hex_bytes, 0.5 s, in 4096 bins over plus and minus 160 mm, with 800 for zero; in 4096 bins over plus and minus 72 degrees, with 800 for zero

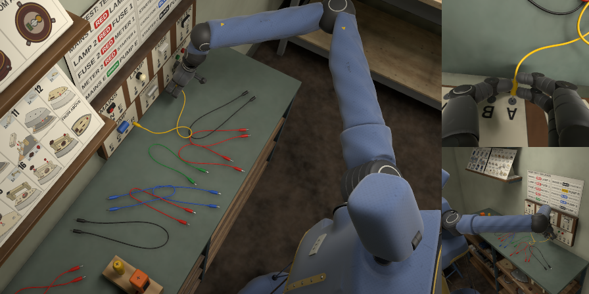R -75 1388 1030, -27 95 15, -45 1 -89, 4, tips 0 -16 159, 15 10 160, -15 12 161. Base. Camera 1489, 6 87 48, 100 -7 0

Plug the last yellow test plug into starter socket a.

7987FB839800800800FFF800800800800800800800800800800800800
